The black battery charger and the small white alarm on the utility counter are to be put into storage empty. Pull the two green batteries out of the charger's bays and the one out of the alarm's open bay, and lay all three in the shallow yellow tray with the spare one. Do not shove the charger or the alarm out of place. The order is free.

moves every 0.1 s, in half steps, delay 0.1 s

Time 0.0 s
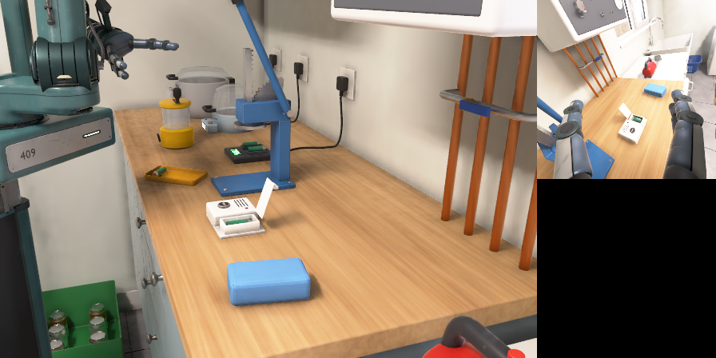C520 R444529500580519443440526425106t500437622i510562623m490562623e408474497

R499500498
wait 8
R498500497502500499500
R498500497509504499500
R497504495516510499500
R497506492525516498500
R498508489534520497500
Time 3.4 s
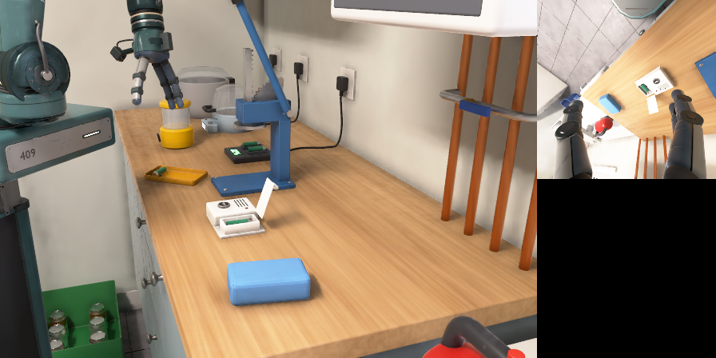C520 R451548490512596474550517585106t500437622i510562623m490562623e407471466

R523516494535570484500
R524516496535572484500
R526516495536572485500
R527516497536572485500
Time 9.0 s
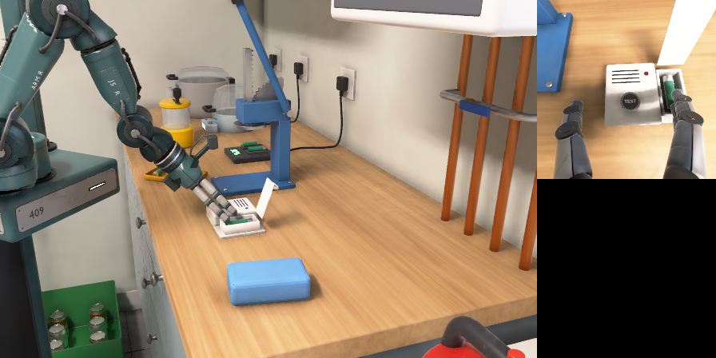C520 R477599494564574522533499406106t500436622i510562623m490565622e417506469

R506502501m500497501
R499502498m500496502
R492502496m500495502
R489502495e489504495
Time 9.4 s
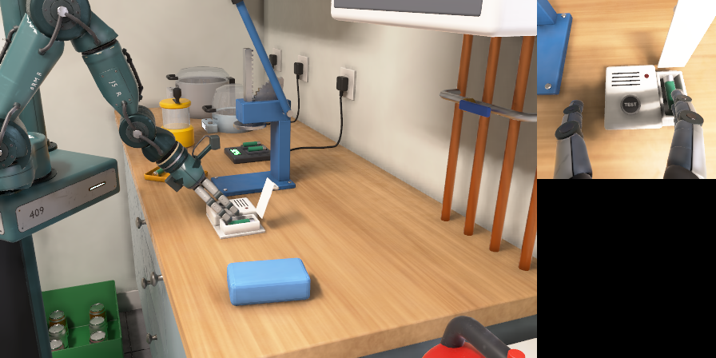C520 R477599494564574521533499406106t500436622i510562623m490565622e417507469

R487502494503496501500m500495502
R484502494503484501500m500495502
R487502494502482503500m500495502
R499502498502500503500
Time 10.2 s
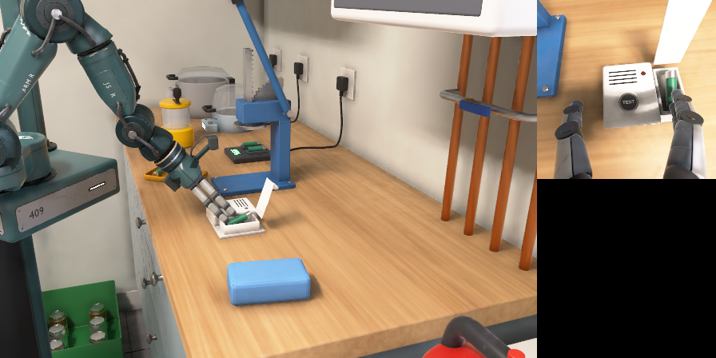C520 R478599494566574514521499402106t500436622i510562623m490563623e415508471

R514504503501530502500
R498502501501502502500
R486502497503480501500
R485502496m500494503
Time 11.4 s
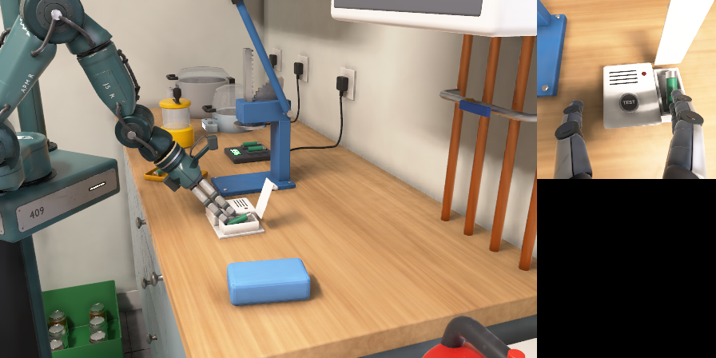C520 R476599493564574520531498405106t500436622i510562623m490563623e414508469

R491502494504484502500
R505504504502512503500
R509504506501520502500e496512515
hold
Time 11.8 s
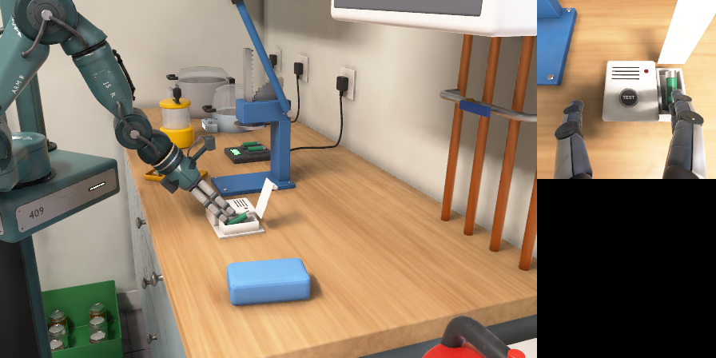C520 R476599493563574523535499406106t500436622i510562623m490563623e413508467

hold
hold
Rm500494501
hold
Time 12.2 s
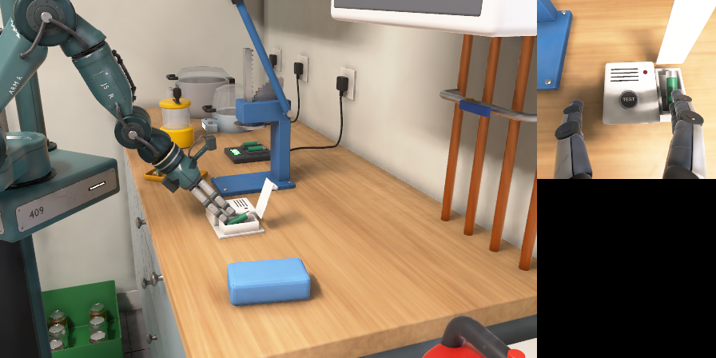C520 R476599493564574521533499406106t500436622i510562623m490563623e412509468

R504502502504510502500
R512502507504524502500m500495502
R516502509503534501500
R517502508501538502500
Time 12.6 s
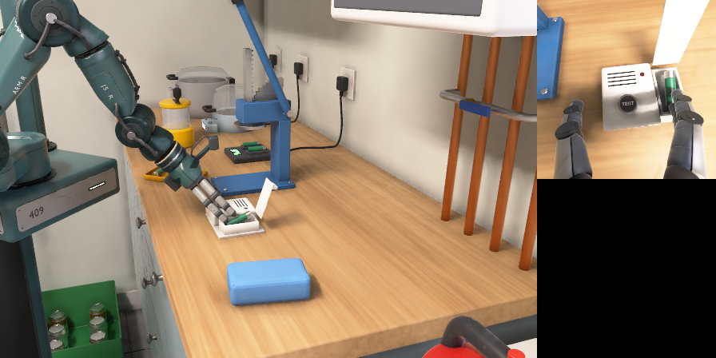C520 R478599494566574513519500402106t500436622i510562623m490563623e414509471

R509504503501522502500
R494504499501492502500
R485502496503478501500
Rm500494503
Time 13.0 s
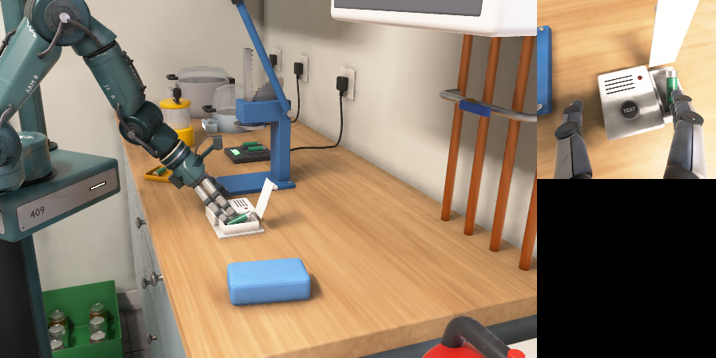C520 R478599494566574511518499402106t500436622i510562623m490562623e414509471

hold
Rm500496502
hold
R497502499503498501500
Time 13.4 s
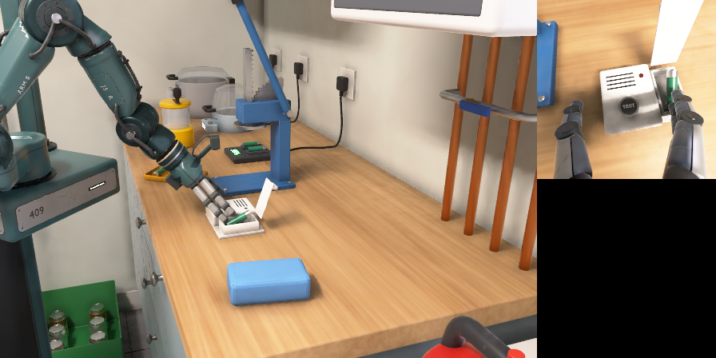C520 R478599494566574512519499402106t500436622i510562623m490562624e413509471

R492502498503486501500
R485502496504472502500
R482502491502464503500m500496501
R482502491501466502500
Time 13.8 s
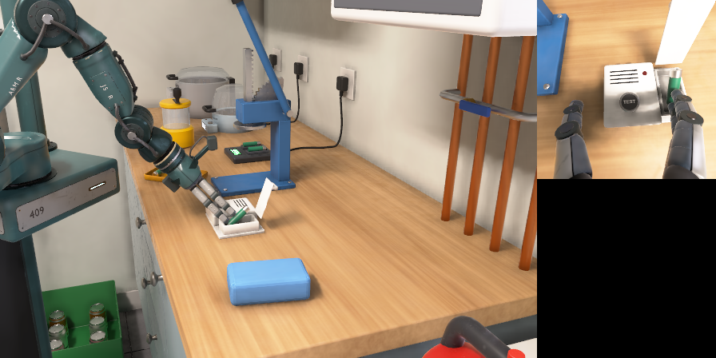C520 R476599493563574523536499407106t500436622i510562623m490560624e411509467

R493502497501490502500m500499500
R506502506503518501500
R506500506503520501500m500501500
R499500503501508502500m500501500
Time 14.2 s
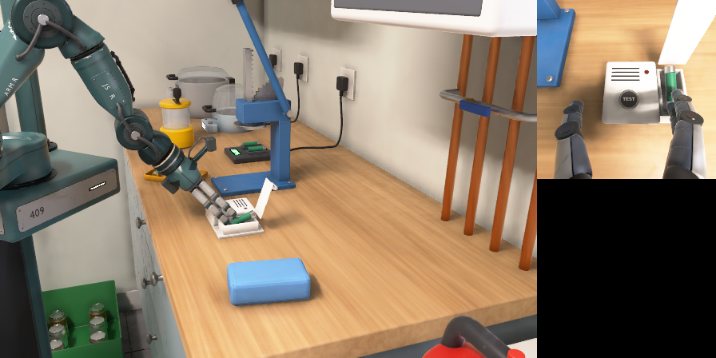C520 R476600493563574522533500406106t500436622i510562623m490561624e411510468

hold
Rm500501500
hold
hold
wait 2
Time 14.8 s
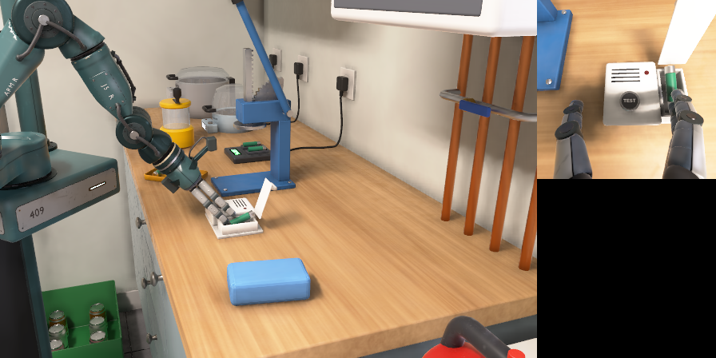C520 R476600493563574522533500406106t500436622i510562623m490562624e411510468

R499482498m500501499
R499466496499502503500t500504500i500496500m500497499
R504468485497504507500t500512500i500488500m500489499
R507476478494502513500m500489500e499482484
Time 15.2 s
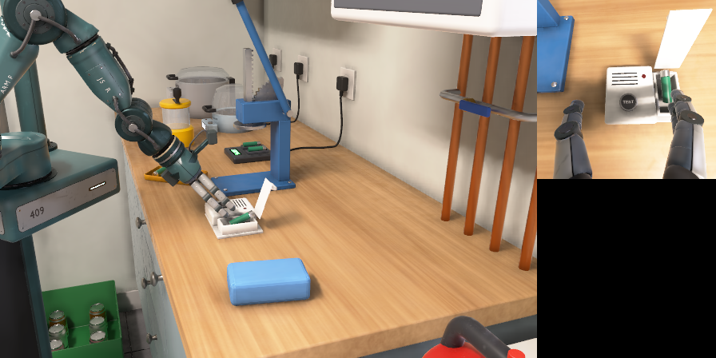C520 R476596493562576521532500405106t500439623i510560624m490560623e409508467

R510480476495502518500t500510500i500489500m500489500
R513486477497502517500t500508500i500490499m500489499
R511496481496504515500t500506500i500489496m500489496
R505498489496502512500t500506499i500489492m500489492
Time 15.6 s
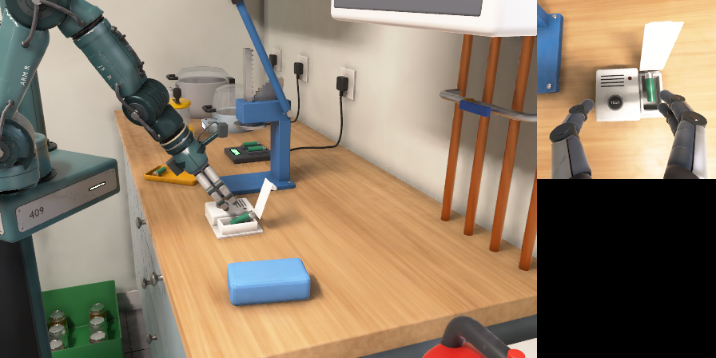C520 R479592487552584518530501405076t500453623i510544623m490543622e413501464

R504496495498502511500t500506497i500487486m500487486
R502498489496502512500t500507495i500489489m500488489e512494528
R506502477491504518500t500508492i500489493m500489493e516498528
R510502464489506527500t500509489i500490497m500490497e531500528
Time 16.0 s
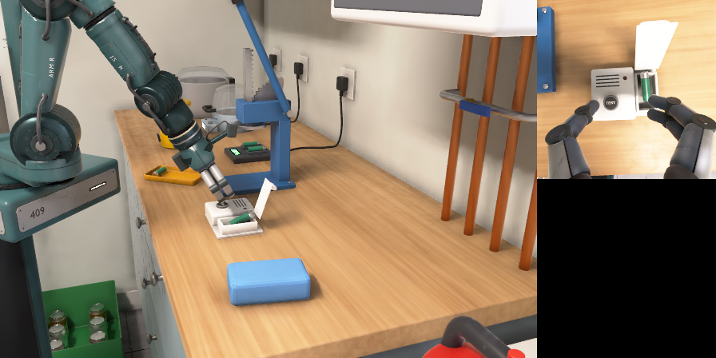C520 R480592485543589515529502404053t500461618i510529610m490528610e416499469

R513502465490506528500t500510490i500489499m500488499e539502522
R512504471491506526500t500508493i500495500m500495500
R509504477492504520500t500507497i500495500m500495500
R506502484493504514500t500506499i500496500m500496500
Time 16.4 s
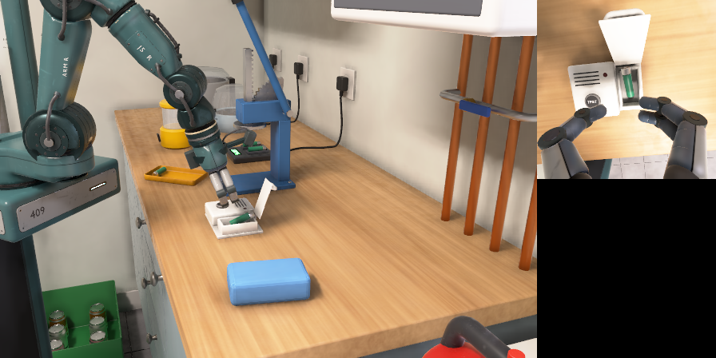C520 R482593479525596508525501403034t500472608i510520609m490520609e424500473

R502500489496502508500t500506500i500496500
Rt500508500m500498500
R497498499500500500500t500506500
hold
